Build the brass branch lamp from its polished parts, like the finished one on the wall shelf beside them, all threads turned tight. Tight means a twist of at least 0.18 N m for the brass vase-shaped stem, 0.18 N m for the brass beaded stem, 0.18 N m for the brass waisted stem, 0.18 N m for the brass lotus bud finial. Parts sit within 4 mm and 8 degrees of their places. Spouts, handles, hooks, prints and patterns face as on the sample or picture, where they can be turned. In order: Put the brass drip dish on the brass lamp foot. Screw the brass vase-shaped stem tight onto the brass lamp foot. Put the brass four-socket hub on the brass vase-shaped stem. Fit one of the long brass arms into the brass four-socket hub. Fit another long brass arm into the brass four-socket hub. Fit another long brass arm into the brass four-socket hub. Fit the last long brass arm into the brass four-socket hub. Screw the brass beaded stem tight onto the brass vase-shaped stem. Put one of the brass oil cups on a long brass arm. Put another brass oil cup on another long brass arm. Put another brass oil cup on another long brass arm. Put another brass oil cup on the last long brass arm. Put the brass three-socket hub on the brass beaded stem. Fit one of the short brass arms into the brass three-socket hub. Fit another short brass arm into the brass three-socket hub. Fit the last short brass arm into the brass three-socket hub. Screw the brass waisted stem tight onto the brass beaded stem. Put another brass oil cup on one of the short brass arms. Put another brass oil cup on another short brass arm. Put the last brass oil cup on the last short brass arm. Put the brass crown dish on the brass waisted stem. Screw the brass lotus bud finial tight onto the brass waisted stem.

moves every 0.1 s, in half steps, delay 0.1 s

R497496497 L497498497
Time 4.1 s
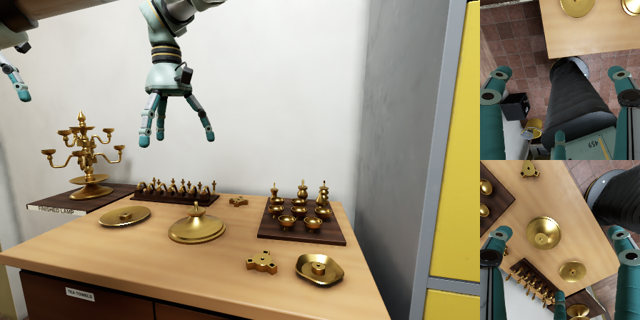C511 R467511375500600500401500487142t500418647i571541647m429541647e504456314 L374488367500600500599500513142t500582647i571459647m429459647e307445355

B500496504
B499487514
R500498497 B499475529
B498463542
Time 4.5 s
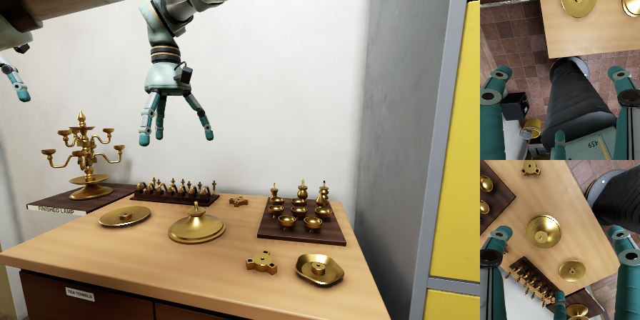C511 R467510377500600500401500484142t500418647i571541647m429541647e505455316 L374488367500600500599500516142t500582647i571459647m429459647e308445354

B498453552
B498447558
B499446559
B499449556
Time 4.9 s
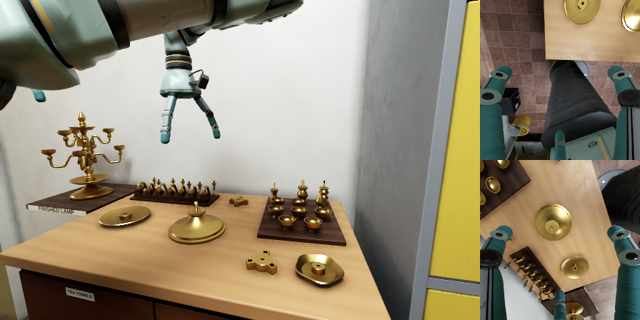C511 R470511392500600500404500470142t500418647i571541647m429541647e515456336 L380488369500600500595500530142t500582647i571459647m429459647e314445347

B499456549
B499466540
B499478526
hold
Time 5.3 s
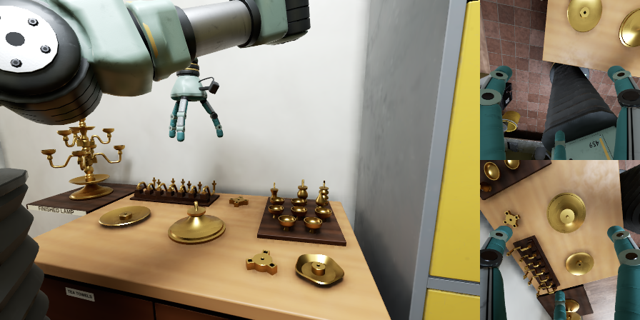C511 R471511407500600500409500458142t500418647i571541647m429541647e522455358 L384488372500600500591501542142t500582647i571459647m429459647e321446341

hold
hold
hold
hold
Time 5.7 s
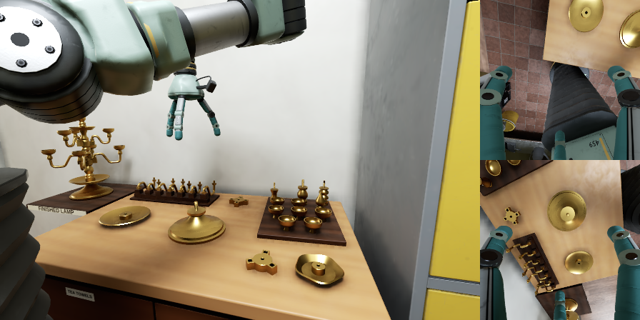C511 R469511407500600500410500457142t500418647i571541647m429541647e523455361 L382488371500600500590500543142t500582647i571459647m429459647e322445340

hold
hold
hold
hold
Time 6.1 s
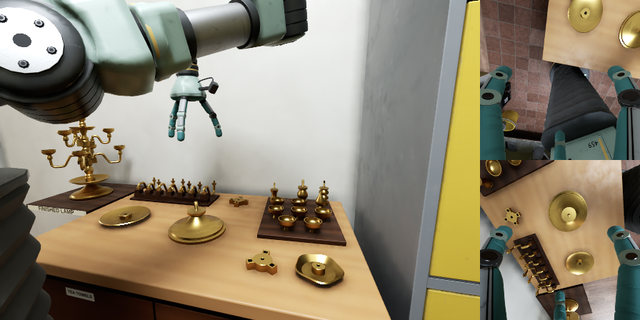C511 R470511408500600500409500458142t500418647i571541647m429541647e523456361 L384488372500600500590500543142t500582647i571459647m429459647e323445340

hold
hold
hold
hold
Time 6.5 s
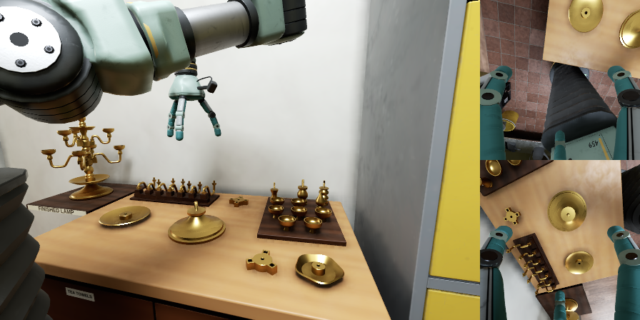C511 R470511407500600500410500457142t500418647i571541647m429541647e523455361 L383488372500600500590500543142t500582647i571459647m429459647e323445340

hold
hold
R503498494500502500500
R507500496500504503500
R514504495500508503500
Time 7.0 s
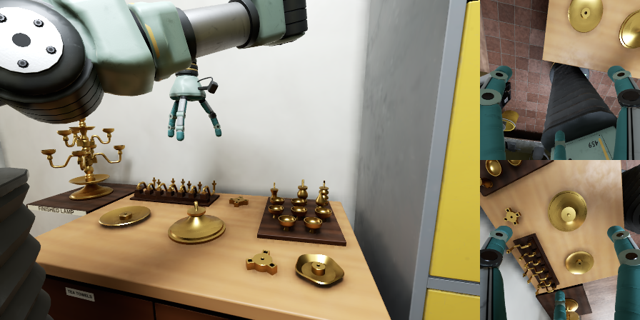C511 R470511408500600500409500458142t500418647i571541647m429541647e523456361 L384488372500600500590500543142t500582647i571459647m429459647e323445340

R520510495500512506500e516518488
R526514495498514507500e519522485
R528520495498516510500e522528482
R529524493497518511500e526544484
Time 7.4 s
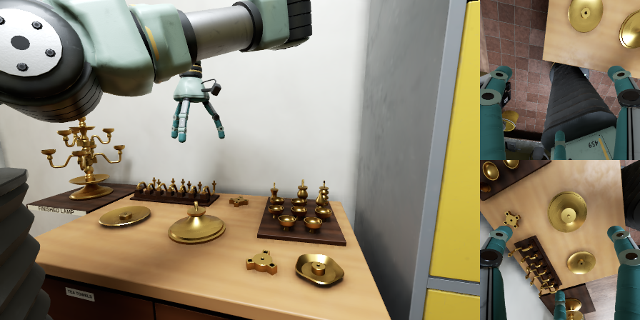C511 R472513407497600500407498462142t500418647i571541647m429541647e525458359 L384488372500600500590500543142t500582647i571459647m429459647e323445340

R526532493497520514500e528552483
R523538492495522515500e526562487
R519544494495522515500e523566490
R510550493494520517500e520570492
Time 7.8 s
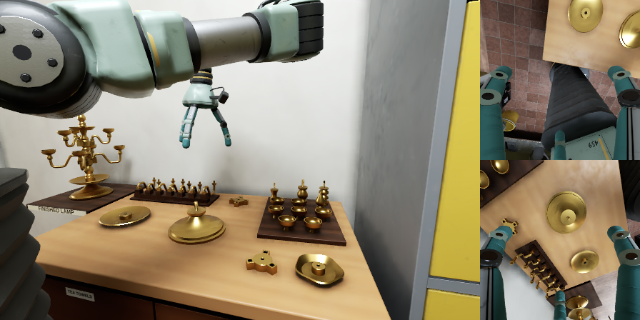C511 R476517407490600499405490471142t500418647i571541647m429541647e530466356 L384488372500600500590500543142t500582647i571459647m429459647e323445340

R502556493491518517500
R489562494489516518500e510582505
R476566495488514519500e502586514
R462568497488510519500e495596521
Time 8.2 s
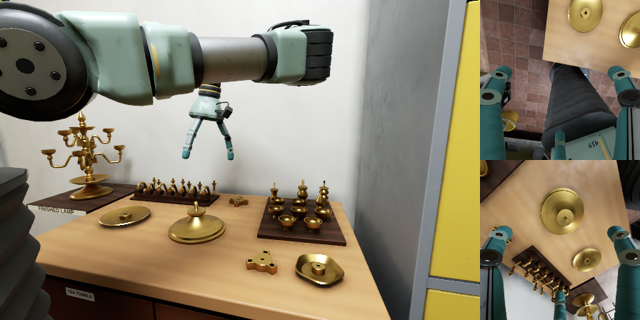C511 R477525407481598496404481482142t500418647i571541647m429541647e533477355 L384488372500600500590500543142t500582647i571459647m429459647e323445340

R448568499488506519500e485596531
R432566503488502517500e474596540
R418562505488500514500e463588551
R405558506490494509500e451580562
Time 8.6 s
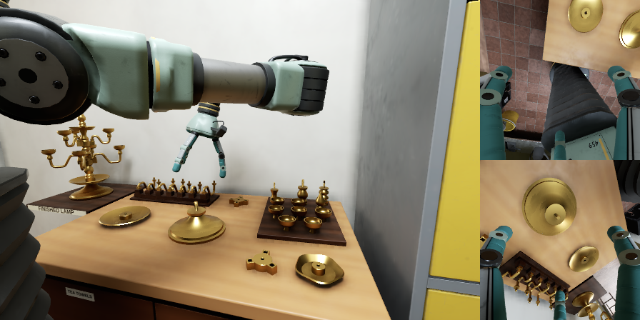C511 R471536407471595490405470488142t500418647i571541647m429541647e531490358 L384488372500600500590500543142t500582647i571459647m429459647e323445340

R395550507493492507500e439570570
R388540508493488504500e432552577
R384532510496486501500e426536579
R382522508497484497500e416526583
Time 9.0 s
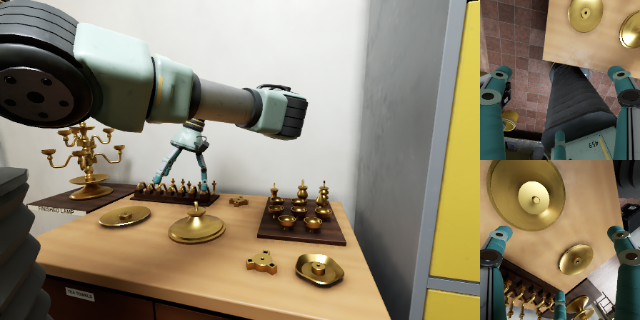C511 R456544408467593484407465487142t500418647i571541647m429541647e524501368 L384488372500600500590500543142t500582647i571459647m429459647e323445340

R385514508502482493500e416510580
R389506507505480490500e412498579
R398498507508480488500e409486576
R405492509511482485500e412472570
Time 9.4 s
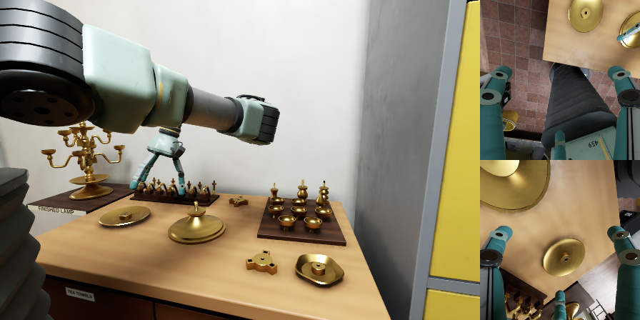C511 R439548410471594481408467479142t500418647i571541647m429541647e512504380 L383488372500600500590500543142t500582647i571459647m429459647e323445340

R415486508513482482500e413464564
R423482508515484481500e417454558
R433480510516486479500e422448551
R443478512518488481500e426444544
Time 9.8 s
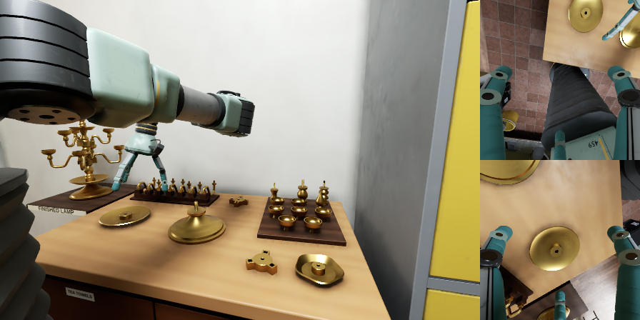C511 R426547412481597484408476468142t500418647i571541647m429541647e499499390 L383488372500600500590500543142t500582647i571459647m429459647e323445340

R453476511518488481500e435446536 L499498496
R461476511516490482500e442448529
R468476510516492485500e448456523
R474478510515494486500e454458518
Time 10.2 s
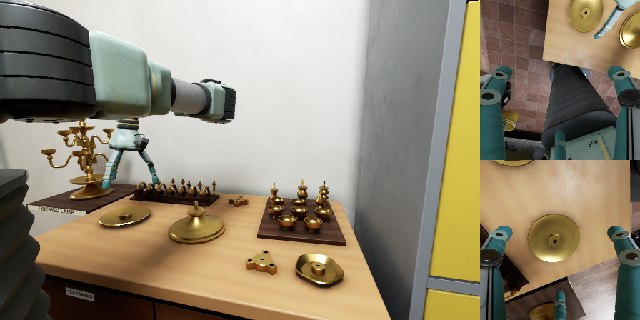C511 R418544414491599491409489461142t500418647i571541647m429541647e489491395 L383488372500600500590500543142t500582647i571459647m429459647e323445340

R481480509513496488500e461464514
R487482507510496491500e468468510
R490488504507498493500
R494490503
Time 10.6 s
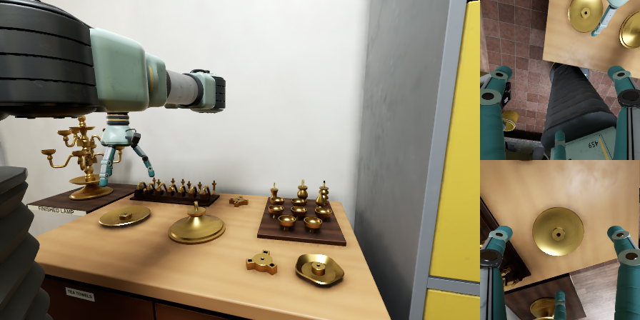C511 R415542416498600498409497458142t500418647i571541647m429541647e484485398 L383488372500600500590500543142t500582647i571459647m429459647e323445340

hold
hold
hold
hold
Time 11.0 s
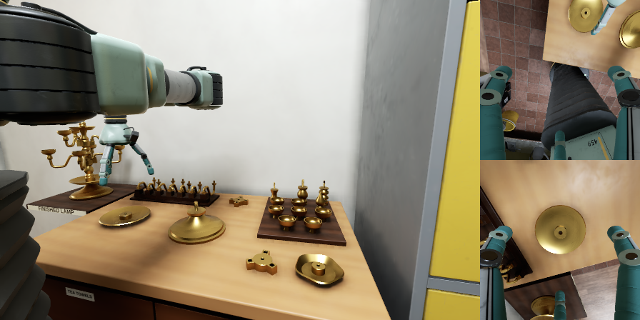C511 R414541417500600500409500458142t500418647i571541647m429541647e482483398 L384488372500600500590500543142t500582647i571459647m429459647e323446340

hold
hold
R497496494
R498494491
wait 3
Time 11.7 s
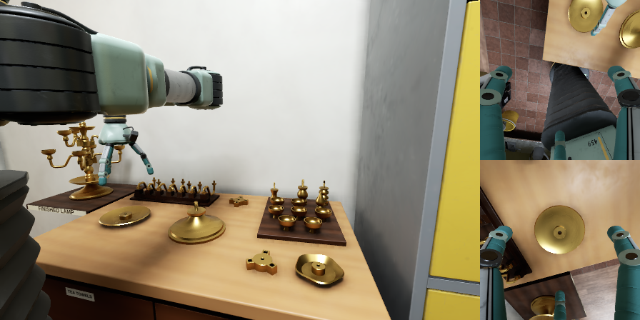C511 R414540416500600500409500457142t500418647i571541647m429541647e482483398 L383488372500600500590500543142t500582647i571459647m429459647e323446340

hold
R499498499 L494500497501496499500
R499502499t500504500i497498500m503498500 L487504495500488497500
R499508499t500512500i490494500m510494500 L473514495500468494500
R499514496i490494500m510494500 L455526493499448490500
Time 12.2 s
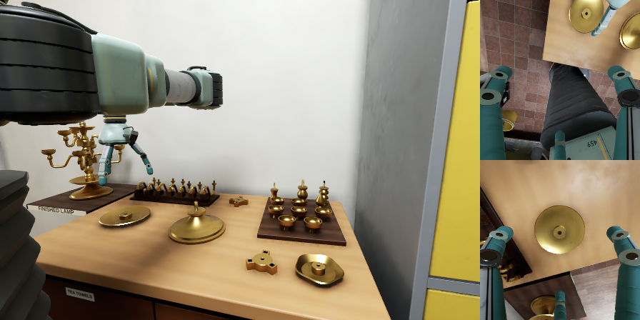C511 R414541416500600500409499458142t500421647i569540647m431540647e482483398 L383488372501600500589500545142t500582647i571459647m429459647e323446340

R499520496501502499500t500510499i491495499m509495499 L438540492496426487500
R499526496t500506500i491495500m509495500 L423550490494408481500
R499530499501504499500t500505500i490495500m510495500 L414556489491396481500
R499530499500504500500t500505500i490494500m510494500 L408558489487390480500
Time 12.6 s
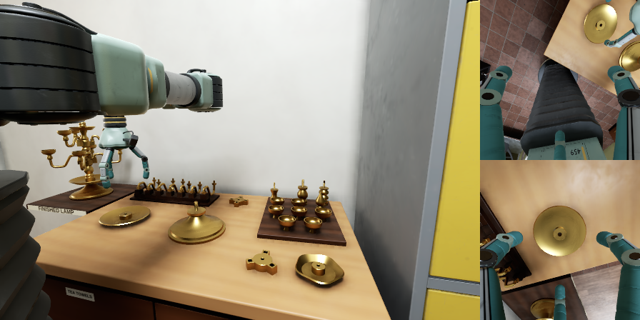C511 R414544416500600500409500458114t500434647i556532647m444532647e482485398 L374494371508600500567495574142t500582647i571459647m429459647e313453339

R500530497500504500500t500506500i490494500m510494500 L408560489484390480500e402608468
R502532496500504500500t500508500i490494500m510494500 L408560489481390479500
R500532497500504500500t500508500i490494500m510494500 L409560486478390479500
R500532497t500509500i490494500m510494500 L410560488477392481500
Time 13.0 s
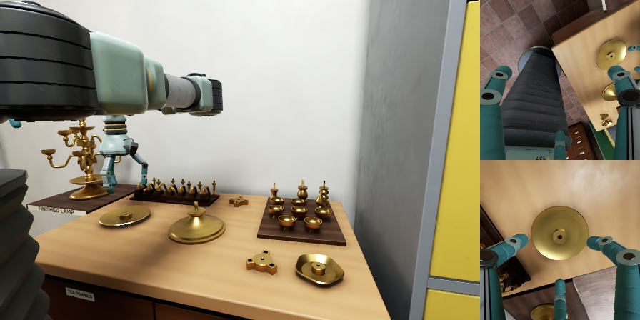C511 R414549416500600500408500460090t500442647i543525647m457525647e482488398 L361503370519598499516498599142t500582647i571459647m429459647e298469334

R500532497500504500500t500509500i490494500m510494500 L416556488475400482500
R499532496t500509500i489494500m511494500 L428548490478414485500
R500532497501504499500t500511500i495497500m505497500 L447534492482436489500
R500532497t500512500i495497500m505497500 L465520494488458492500
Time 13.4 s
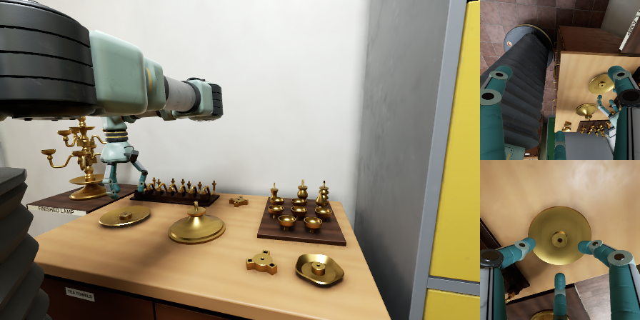C511 R414554416500600500408500462064t500453647i531518647m469518647e482491398 L349512369529596500466511593142t500582647i571459647m429459647e287482326

R500532497501504499500t500512500 L482510495
R500532497t500502499i494497498m506497498
R500528497t500509497i485492495m515492495 L497500497
R500524497500502500500t500503499i497498499m503498499
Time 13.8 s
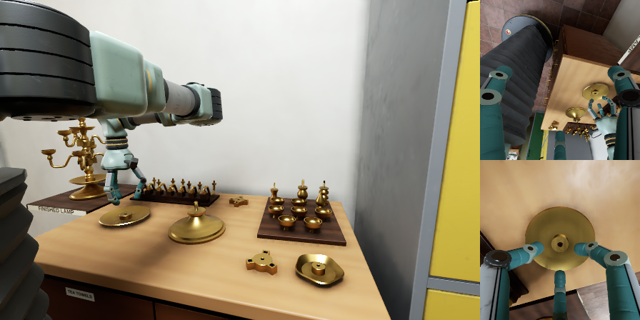C511 R414559416501600500407501463049t500464646i526515646m474515646e482493398 L346514369531595500454515587142t500582647i571459647m429459647e284487323

R500520497t500510498i492495497m508495497
R499516499t500500502i508504503m492504503
R500512497
R500508497
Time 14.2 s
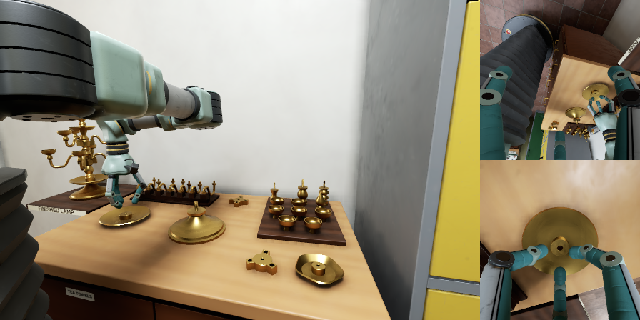C511 R414563416501600500407501464038t500470646i522513645m478513645e481496398 L346514369531595500454515587142t500582647i571459647m429459647e283487322

hold
Ri501501500m499501500
hold
R500498497
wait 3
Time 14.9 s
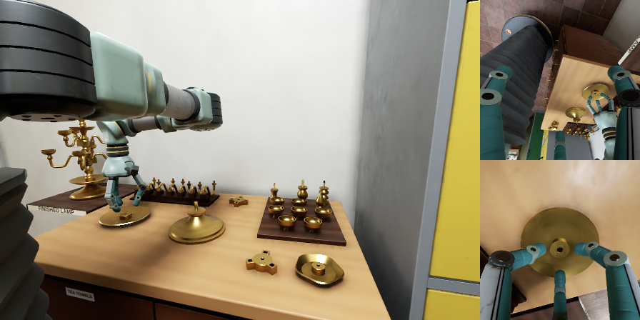C511 R414564416501600500407501464048t500468647i528516647m472516647e481497398 L346514369531595500454515587142t500582647i571459647m429459647e283487322

hold
L500496494
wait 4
R499504499
R499512499
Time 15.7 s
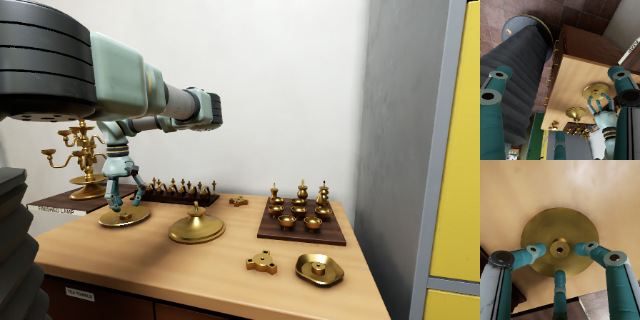C511 R414564416501600500407501464048t500468647i528516647m472516647e481497398 L346514368531595500454515587142t500582647i571459647m429459647e283487322

R499526499501500501500
R500536500
R501538499
R500534497t500505500i496498500m504498500
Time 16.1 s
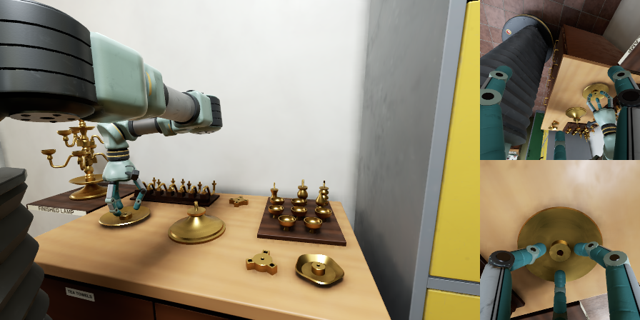C511 R414568417500600501407500464048t500468647i528516647m472516647e481498398 L346514368531595500454515587142t500582647i571459647m429459647e283487322

R500522497t500506500i491494500m509494500
Rt500506500i494496500m506496500
Rt500506500i495497500m505497500
Rt500503499i497498499m503498499
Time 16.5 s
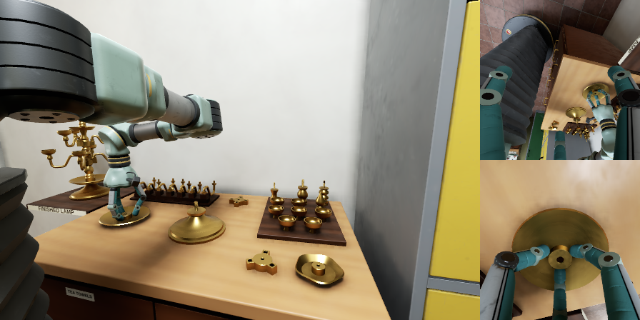C511 R414572417500600501407500464034t500475647i522512647m478512647e481501397 L346514369531595500454515587142t500582647i571459647m429459647e283487322

Rt500508497i488494495m512494495
Rt500514493i480489489m520489489
R500494497t500516492i479488488m521488488
R500488497t500515493
R504470496t500515493i478488488m522488488
R510448493t500516492i477487487m523487487
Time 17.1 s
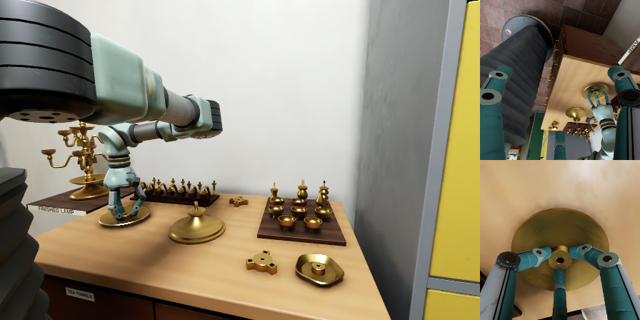C511 R414572417500600501407500464029t500478646i520511646m480511646e481501397 L346514369531595500454515587142t500582647i571459647m429459647e283487322

R533424486
R560406477
R596406463
R629414451499498501500
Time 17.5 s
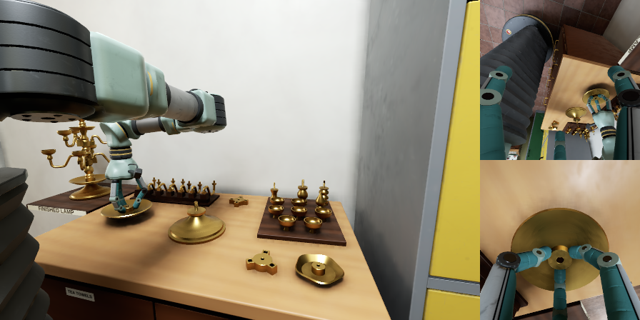C511 R418564416500600501407500464029t500478646i519511646m480511646e485497396 L346514369531595499454515587142t500582647i571459647m429459647e283487322

R654428442
R667436439
R671442437500498500500
R671446437
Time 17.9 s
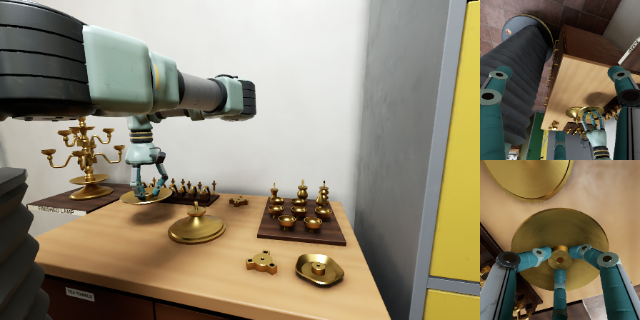C511 R438553409499600500407499463029t500478646i519511646m480511646e506490386 L346514369531595500454515587142t500582647i571459647m429459647e283487322

R660456440
R644470443499498499500
R612490456
R579506468
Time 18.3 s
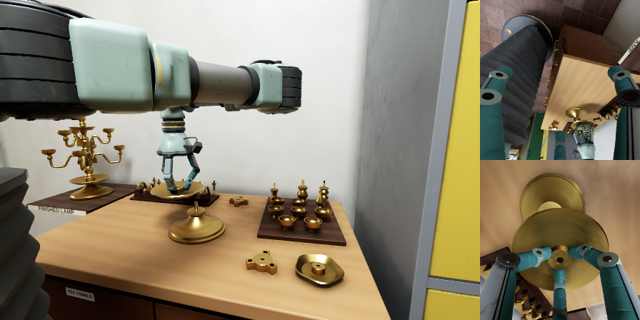C511 R463546400499600501407499463029t500478646i520511646m481511646e526487367 L346514368531595500454515587142t500582647i571459647m429459647e283487322

R546514479
R523514490t500517492i476487486m523487486
hold
hold
